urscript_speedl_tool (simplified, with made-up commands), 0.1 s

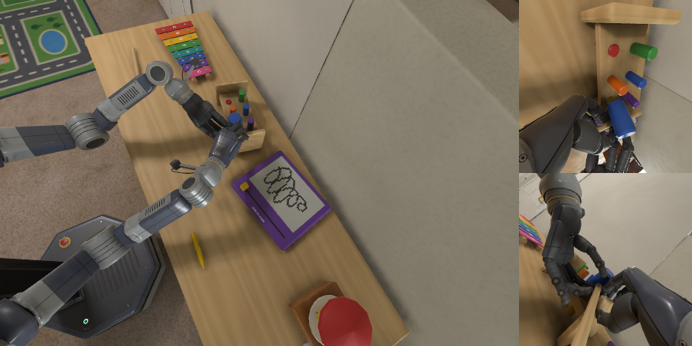R 3 691 400, 41 70 59, 20 -70 69, 25, tips 14 27 124, 21 61 126, 4 73 126, -13 66 122, -27 64 109. L -28 668 434, 81 -7 -59, -15 -98 -9, 26, tips 14 -33 125, 21 -73 126, 4 -74 125, -13 -71 121, -28 -100 105. Camera 797, 11 92 38, 99 -12 0

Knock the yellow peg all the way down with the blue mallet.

right: speedl(in_tool([0.000, 0.000, 0.000, 0.00, 0.00, 0.00]), a=5)
right: rq_move(229)
right: set_thumb([0.000, 0.000, 0.000])
right: set_index([0.000, 0.000, 0.000])
right: set_middle([0.000, 0.000, 0.000])
right: set_ring([0.000, 0.000, 0.000])
right: set_little([0.000, 0.000, 0.000])
left: speedl(in_tool([0.000, 0.000, 0.000, 0.00, 0.00, 0.00]), a=5)
left: rq_move(187)
left: set_thumb([0.000, 0.000, 0.000])
left: set_index([0.000, 0.000, 0.000])
left: set_middle([0.000, 0.000, 0.000])
left: set_ring([0.000, 0.000, 0.000])
left: set_little([0.000, 0.000, 0.000])
